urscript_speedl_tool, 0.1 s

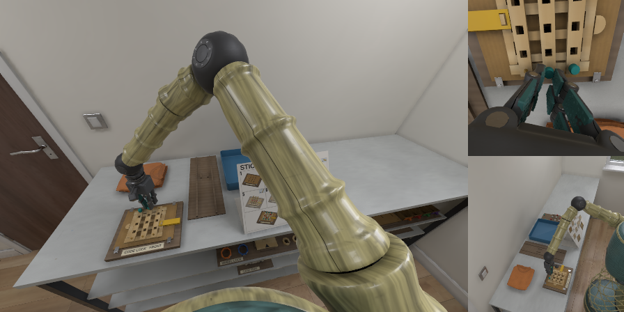R -381 591 442, 1 100 0, -99 1 16, 15. Base. Camera 1501, 0 60 80, 100 0 0

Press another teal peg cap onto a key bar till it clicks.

speedl(in_tool([-0.001, -0.002, 0.015, 0.00, 0.00, 0.00]), a=5)
rq_move(254)
set_base([0.000, 0.000, 0.00])
